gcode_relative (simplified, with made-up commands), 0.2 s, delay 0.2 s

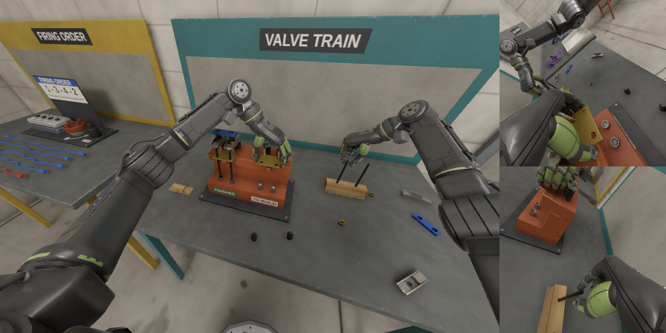R 653 -239 152, -1 0 -100, 43 90 0, 4, tips 15 32 125, 16 58 126, 6 44 74, -10 41 65, -21 39 59. L 538 41 200, 0 -1 -100, 13 99 -1, 70, tips 15 -6 124, 21 -90 126, 4 -90 125, -13 -90 121, -28 -87 109. Base. Camera 109 16 533, 75 16 -64, 20 -98 0

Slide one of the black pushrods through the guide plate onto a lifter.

T1 G91 G1 X0.0 Y0.0 Z0.0 A0.0 B0.0 C0.0 S0.2
T1 M100 (thumb) 0.0 1.1 0.0
T1 M100 (index) 0.1 -1.1 -0.4
T2 G91 G1 X0.0 Y0.0 Z0.0 A0.0 B0.0 C0.0 S54.9
